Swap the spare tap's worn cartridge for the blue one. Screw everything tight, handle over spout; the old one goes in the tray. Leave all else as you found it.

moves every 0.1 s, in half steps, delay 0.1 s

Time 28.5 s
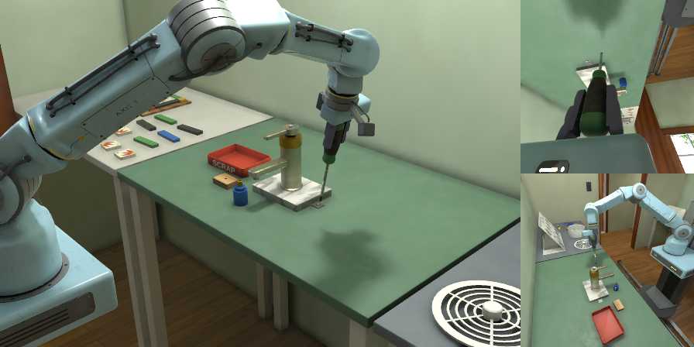C525 R529620537482596520424500435029e476549478

hold
hold
R494488498499508502500
R489478495497520503500
R483464493490542505500
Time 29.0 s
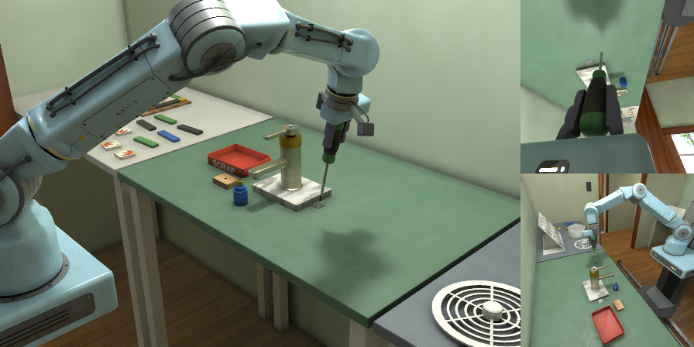C525 R528619537482596521422499438029e475547477

R478456496485566510500
R477454499481586513500
R479456502481596515500
R482458505481598515500
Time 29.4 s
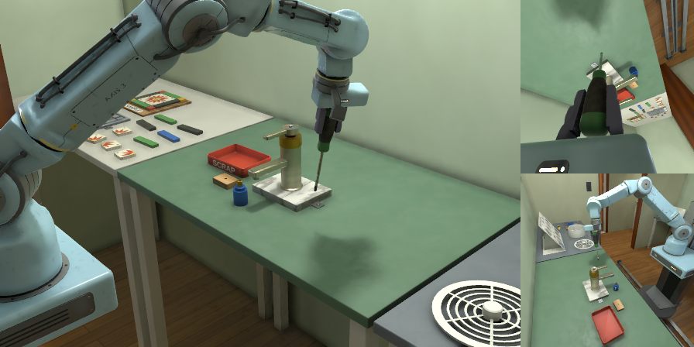C525 R524610536485597518402487488029e467537481

R482458511481600513500
R481460513481598513500
R483462516483598514500
R484462520484600512500e471478529
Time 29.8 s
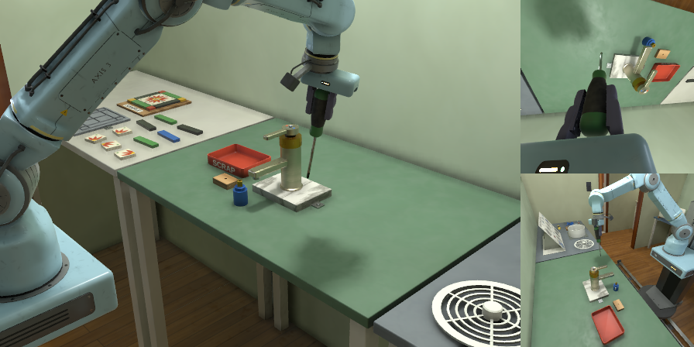C525 R520600538488598515423481561029e459530488

R482464524485602510500
R484466526485600510500
R487468530485602510500
R488470532487602509500
